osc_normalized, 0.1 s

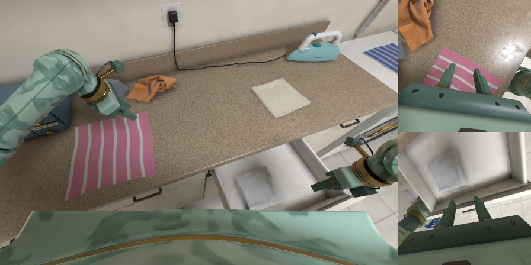R 220 -379 963, -2 18 -98, 15 -97 -18, 42. L 444 231 1051, 25 -25 -93, -83 -55 -8, 43. Base. Head 0 58. Camera 104 0 1461, 53 0 -85, 0 -100 0

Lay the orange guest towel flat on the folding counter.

[0.000, 0.000, 0.000, 0.000, 0.000, 0.000, 0.24, 0.070, 0.028, -0.026, -0.024, -0.007, 0.099, 0.22, 0.000, 0.000, 0.000, 0.000, 0.000]
